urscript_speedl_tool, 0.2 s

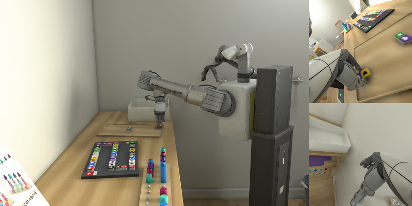R 403 289 2190, 0 100 0, -72 0 70, 104, tips 9 -10 133, 25 112 135, 7 113 135, -11 113 131. L 12 527 1828, 0 100 0, -3 0 100, 10, tips 15 -31 134, 17 -68 135, 7 -47 77, -11 -43 68. Base. Camera 1349, 0 20 98, 100 2 0

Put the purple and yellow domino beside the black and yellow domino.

speedl(in_tool([0.000, 0.000, 0.000, 0.00, 0.00, 0.00]), a=5) # right
rq_move(0) # right
set_thumb([0.000, 0.000, 0.000]) # right
set_index([0.000, 0.000, 0.000]) # right
set_middle([0.000, 0.000, 0.000]) # right
set_ring([0.000, 0.000, 0.000]) # right
speedl(in_tool([0.002, -0.004, -0.020, 0.00, 0.00, 0.00]), a=5) # left
rq_move(255) # left
set_thumb([0.000, 0.000, 0.000]) # left
set_index([0.000, 0.000, 0.000]) # left
set_middle([0.001, -0.001, -0.011]) # left
set_ring([0.000, 0.000, -0.013]) # left
set_base([0.000, 0.000, 0.00])
